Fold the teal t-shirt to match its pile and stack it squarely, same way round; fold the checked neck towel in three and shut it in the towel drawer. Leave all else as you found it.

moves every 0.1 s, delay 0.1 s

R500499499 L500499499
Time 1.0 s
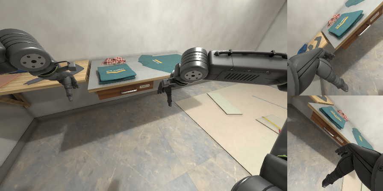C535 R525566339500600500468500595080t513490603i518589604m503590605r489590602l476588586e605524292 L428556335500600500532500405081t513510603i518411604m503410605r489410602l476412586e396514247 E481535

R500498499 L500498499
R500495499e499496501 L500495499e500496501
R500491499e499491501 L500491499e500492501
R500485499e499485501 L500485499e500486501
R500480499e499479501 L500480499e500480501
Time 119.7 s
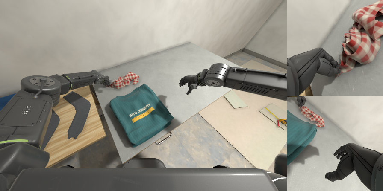C552 R562605345500600500469500595055t512505604i517574605m503573605r490573603l477575592e622544272 L429645391500600503505503400000t513470606i518458605m504459606r489462602l477460591e414565303 E500552

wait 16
L500497499
L500489499
L500478499
L500467498
L502461498501500500500e490474497
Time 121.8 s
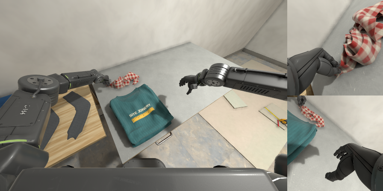C552 R562605344500600500469500595055t512505604i517574605m503573605r490573603l477575592e622544271 L429643391500600503505503400000t513470605i518458605m505459606r489462602l477460591e413563302 E500552

L503458498
L506458500502500501500
L508460501502500502500
L511460502503500502500
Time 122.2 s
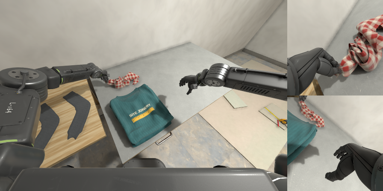C552 R562605344500600500469500595055t512505604i517574605m503573605r490573603l477575592e622544271 L429630391500600504505504400000t513470605i518458605m505459606r489462602l477460591e409555301 E500552

L514460502503500502500
L515460503504500502500
L516460503504500503500e505478501
L515460503504500503500
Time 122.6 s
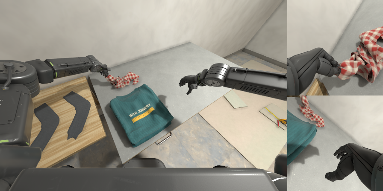C552 R562605344500600500469500595055t512505604i517574605m503573605r490573603l477575592e622544271 L433618392497600508505508400000t513470605i518458605m505459606r489462602l477460591e408548301 E500552

L515460502504500503500
L513460501504500503500
L512460500505500502500
L511460499505500502500
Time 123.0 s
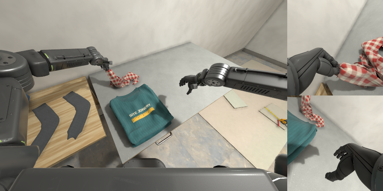C552 R562605344500600500469500595055t512505604i517574605m503573605r490573603l477575592e622544271 L438605394494599512505512401000t513470605i518458605m505459606r489462602l477460591e409541300 E500552

L511460499505500502500
L511460499505500502500e504481498
L511459498505500502500e505480499
L511460497505500503500
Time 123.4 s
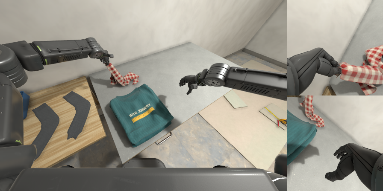C552 R562605344500600500469500595055t512505604i517574605m503573605r490573603l477575592e622544271 L441593394492598517504518402000t513470605i518458605m505459606r489462602l477460591e409536299 E500552

L511459497505500503500
L511460497505500503500
L510459497505500502500
L510460496505500502500
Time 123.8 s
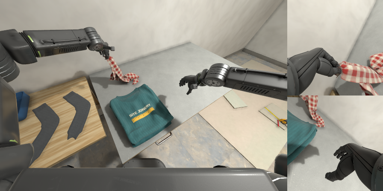C552 R562605344500600500469500595055t512505604i517574605m503573605r490573603l477575592e622544271 L444582394489597522504523403000t513470605i518458605m505459606r489462602l477460591e410530298 E500552

L510459495506500502500e505482496
L510459494506500503500e506481495
L510460494506500503500e506481495
L509465495505500503500
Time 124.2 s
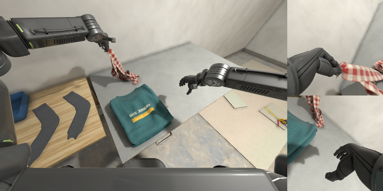C552 R562605344500600500469500595055t512505604i517574605m503573605r490573603l477575592e622544271 L447570393487595528503528404000t513470605i518458605m505459606r489462602l477460591e411524296 E500552

L507472496504500502500
L504483497
hold
L500497498501500500500
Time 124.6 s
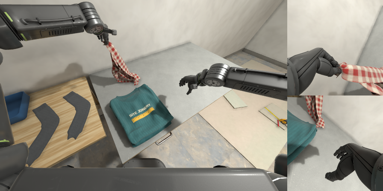C552 R562605344500600500469500595055t512505604i517574605m503573605r490573603l477575592e622544271 L450559392484593533502534406000t513470605i518458605m505459606r489462602l477460591e412520295 E500552

hold
L499499498
hold
hold
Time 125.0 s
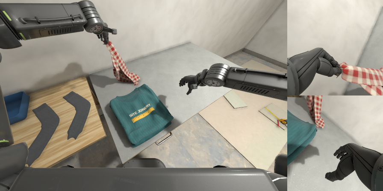C552 R562605344500600500469500595055t512505604i517574605m503573605r490573603l477575592e622544271 L450558392483593533502534406000t513470605i518458605m505459606r489462602l477460591e412520295 E500552

hold
L499499499
L498499499
hold
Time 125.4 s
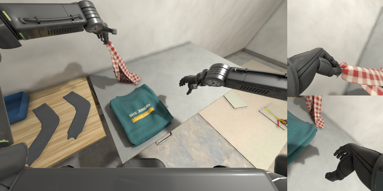C552 R562605344500600500469500595055t512505604i517574605m503573605r490573603l477575592e622544271 L450558392483593534502534406000t513470605i518458605m505459606r489462602l477460591e412520295 E500552

hold
hold
hold
hold
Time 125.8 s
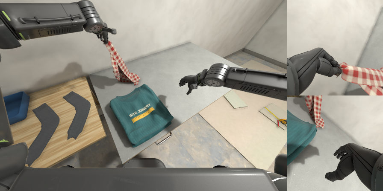C552 R562605344500600500469500595055t512505604i517574605m503573605r490573603l477575592e622544271 L450558392483593534502534406000t513470605i518458605m505459606r489462602l477460591e412520295 E500552

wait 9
R500495499e499497502 L500496498e502497501
R500490499e499491502 L500490498e502491501
R499483499e499484502 L500483498e502484501
R499476499e499478502 L499476499e502478501
R499470498e499473501 L499470499e502474501
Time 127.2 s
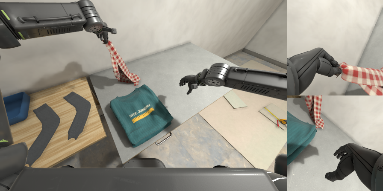C552 R562605344500600500469500595055t512505604i517574605m503573605r490573603l477575592e622544271 L450557392483593533502534406000t513470605i518458605m505459606r489462602l477460591e412519294 E500552

R500467499e500471501 L499467499e502472501
R500466499e500470501 L500466498e502471501
R500468499e499471501 L500468498e501472501
R499469499e499471502 L499469498e501472501
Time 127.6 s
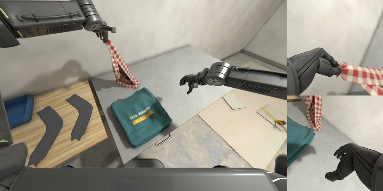C552 R562604344500600500469500595055t512505604i517574605m503573605r490573603l477575592e622543271 L450556392483593534502534406000t513470605i518458605m505459606r489462602l477460591e412519294 E500552

R499472499e499472502 L499472499e501473502
R499470499e499470502 L499470499e502472502
R500471499e499471502 L499471499e502472502
R500470499e499471501 L500470498e502472501
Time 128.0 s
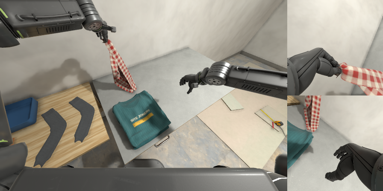C552 R561603344500600500469500595055t512505604i517574605m503573605r490573603l477575592e622543271 L450556392483593533502534406000t513470605i518458605m505459606r489462602l477460591e412519294 E500552

R500473498e499473502 L500473498e501474502
R499471498e499472502 L500471498e501473502
R499470498e499470502 L499470499e501471502
R499468499e499469502 L499468499e502470501
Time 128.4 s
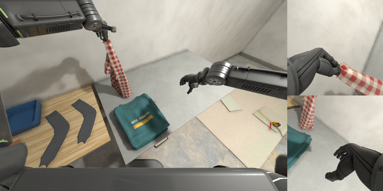C552 R562603344500600500469500595055t512505604i517574605m503573605r490573603l477575592e622543271 L450556392483593534502534406000t513470605i518458605m505459606r489462602l477460591e412519294 E500552

R500470499e499470502 L499470498e502471501
R500472499e499472502 L499472498e502473501
R500473499e499473502 L499474498e501475502
R499472499e499473502 L499472499e501474502
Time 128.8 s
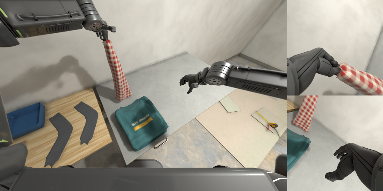C552 R562603344500600500469500595055t512505604i517574605m503573605r490573603l477575592e622543271 L450556392483593534502534406000t513470605i518458605m505459606r489462602l477460591e412519294 E500552

R499473499e499472503 L500473499e501473502
R499476499e499471503 L500476498e501473502
R499482498e499477503 L500482498e501479502
R499489498 L499489498
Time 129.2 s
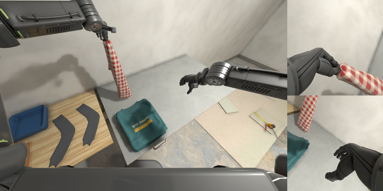C552 R562604344500600500469500595055t512505604i517574605m503573605r490573603l477575592e622544271 L450557392483593534502534406000t513470605i518458605m505459606r489462602l477460591e412519294 E500552

hold
hold
hold
hold
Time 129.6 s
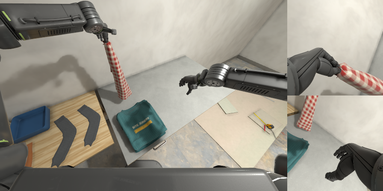C552 R561605344500600500469500595055t512505604i517574605m503573605r490573603l477575592e622544271 L450558392483593533502534406000t513470605i518458605m505459606r489462602l477460591e411520294 E500552

hold
hold
hold
hold
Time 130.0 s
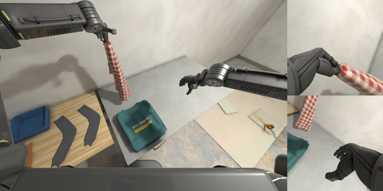C552 R561605344500600500469500595055t512505604i517574605m503573605r490573603l477575592e622544271 L450558392483593534502534406000t513470605i518458605m505459606r489462602l477460591e411520294 E500552

R500499499
hold
hold
hold
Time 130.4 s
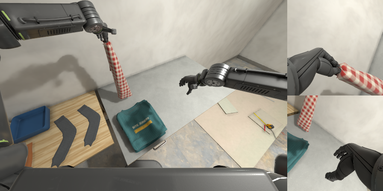C552 R562605344500600500469500595055t512505604i517574605m503573605r490573603l477575592e622544271 L450558392483593534502534406000t513470605i518458605m505459606r489462602l477460591e411520294 E500552

hold
hold
hold
hold
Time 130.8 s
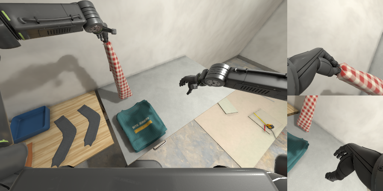C552 R562605344500600500469500595055t512505604i517574605m503573605r490573603l477575592e622544271 L450558392483593534502534406000t513470605i518458605m505459606r489462602l477460591e411520294 E500552

hold
hold
hold
hold
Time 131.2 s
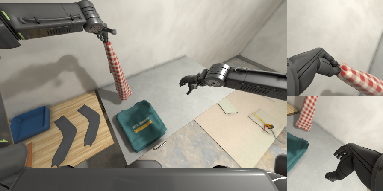C552 R562605344500600500469500595055t512505604i517574605m503573605r490573603l477575592e622544271 L450558392483593534502534406000t513470605i518458605m505459606r489462602l477460591e411520294 E500552

hold
hold
hold
hold
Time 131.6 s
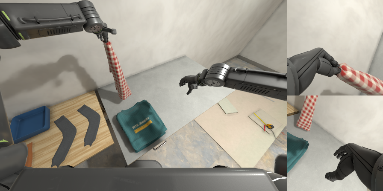C552 R562605344500600500469500595055t512505604i517574605m503573605r490573603l477575592e622544271 L450558392483593534502534406000t513470605i518458605m505459606r489462602l477460591e411520294 E500552

hold
hold
hold
hold
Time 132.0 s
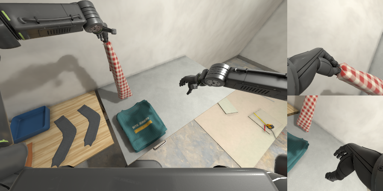C552 R562605344500600500469500595055t512505604i517574605m503573605r490573603l477575592e622544271 L450558392483593534502534406000t513470605i518458605m505459606r489462602l477460591e411520294 E500552

hold
hold
hold
hold
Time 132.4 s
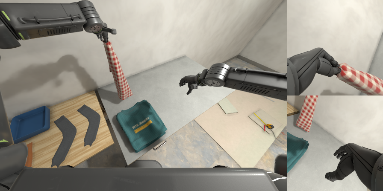C552 R562605344500600500469500595055t512505604i517574605m503573605r490573603l477575592e622544271 L450558392483593534502534406000t513470605i518458605m505459606r489462602l477460591e411520294 E500552

L501493493501501501500
L503487486502501502500
L506476477504503503500
L508469470505503505500
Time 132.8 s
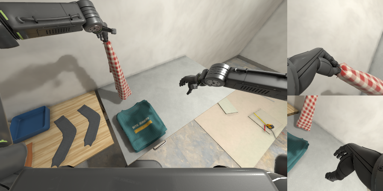C552 R562605344500600500469500595055t512505604i517574605m503573605r490573603l477575592e622544271 L450557391483592534501535406000t513470605i518458605m505459606r489462602l477460591e411519293 E500552

L509464465506504505500
L509462463506504506500e491481479
L509462462506504506500e491481478
L509462463506505506500e492481478
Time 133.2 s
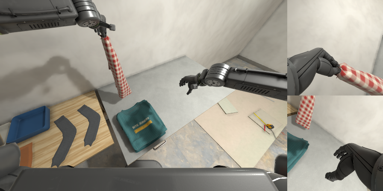C552 R562605344500600500469500595055t512505604i517574605m503573605r490573603l477575592e622544271 L453546382480589541496541409000t513470605i518458605m505459606r489462602l477460591e407514288 E500552

L509462463506505506500
L509462464506505506500
L508467468505504505500
L506474474504503504500
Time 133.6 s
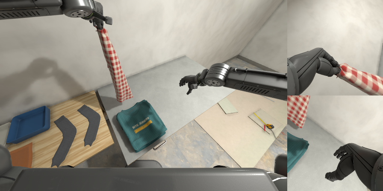C552 R562605344500600500469500595055t512505604i517574605m503573605r490573603l477575592e622544271 L456536372476585547489546412000t513470605i518458605m505459606r489462602l477460591e404509281 E500552

L504484483
L502491491
hold
hold
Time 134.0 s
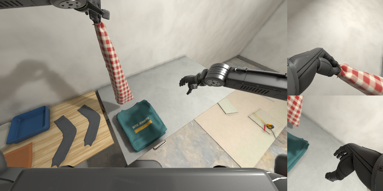C552 R562605345500600500469500595055t512505604i517574605m503573605r490573603l477575592e622544271 L458528365475582551484549414000t513470605i518458605m505459606r489462602l477460591e403506277 E500552

hold
hold
hold
hold
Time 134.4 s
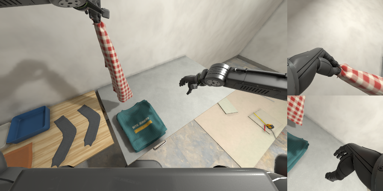C552 R562605344500600500469500595055t512505604i517574605m503573605r490573603l477575592e622544271 L458528365475582551484549414000t513470605i518458605m505459606r489462602l477460591e403506277 E500552

hold
B500499500
B501496502
B502491504
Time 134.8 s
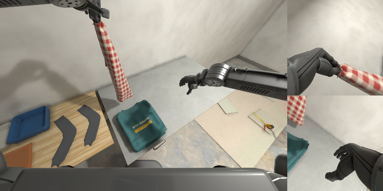C552 R562605344500600500469500595055t512505604i517574605m503573605r490573603l477575592e622544271 L458528365475582551484549414000t513470605i518458605m505459606r489462602l477460591e403506277 E500552

B503485506
B504479508
B505474511
B506469513
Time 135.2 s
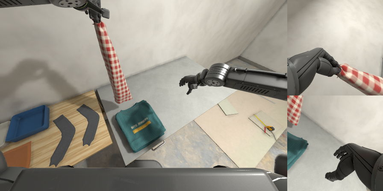C552 R562605345500600500469500595055t512505604i517574605m503573605r490573603l477575592e623544271 L458528365475582551484549414000t513470605i518458605m505459606r489462602l477460591e404506277 E500552

B507465515
B508460516
B508456518
B509451520
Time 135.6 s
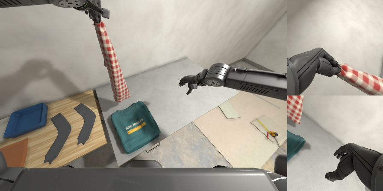C552 R562605345500600500469500595055t512505604i517574605m503573605r490573603l477575592e623544271 L458528365475582551484549414000t513470605i518458605m505459606r489462602l477460591e404506277 E500552

L502499498 B510448522
B512444523
B512441524
B513438526
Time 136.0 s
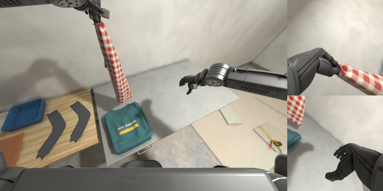C552 R562605345500600500469500595055t512505604i517574605m503573605r490573603l477575592e623544272 L458528365475582551484549414000t513470605i518458605m505459606r489462602l477460591e403506278 E500552

B513436527
B514434527
B514433528
B514432528
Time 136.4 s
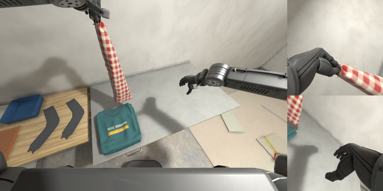C552 R562605345500600500469500595055t512505604i517574605m503573605r490573603l477575592e622544271 L458528365475582551484549414000t513470605i518458605m505459606r489462602l477460591e403506277 E500552

B514431529
B514431529
B515431529
B514432528
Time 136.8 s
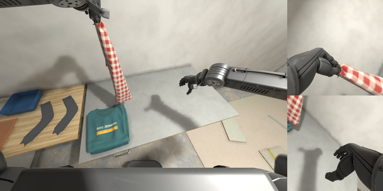C552 R562605345500600500469500595055t512505604i517574605m503573605r490573603l477575592e622544271 L458528365475582551484549414000t513470605i518458605m505460606r489462602l477460591e403506277 E500552

B514433528
B514434527
B513436526
B512438525
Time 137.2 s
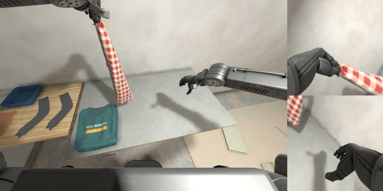C552 R561605345500600500469500595055t512505604i517574605m503573605r490573603l477575592e622544271 L458528365474582551484549414000t513470605i518458605m505460606r489462602l477460591e403506277 E500552

B512441525
B512444523
B511448522
B510452520
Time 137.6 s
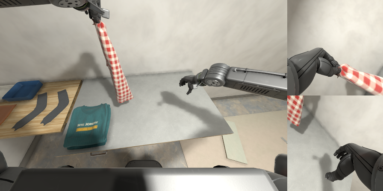C552 R561605345500600500469500595055t512505604i517574605m503573605r490573603l477575592e622544271 L458528365474582551484549414000t513470605i518458605m505460606r489462602l477460591e402506277 E500552

B509456519
B508460516
B507464515
B506469513
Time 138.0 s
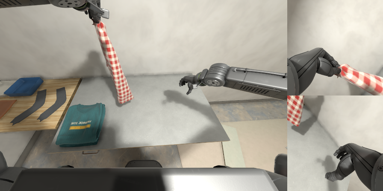C552 R561605344500600500469500595055t512505604i517574605m503573605r490573603l477575592e622544271 L458528365474582551484549414000t513470605i518458605m505460606r489462602l477460591e402506277 E500552

B504474511
B503480508
B503485506
B502490504
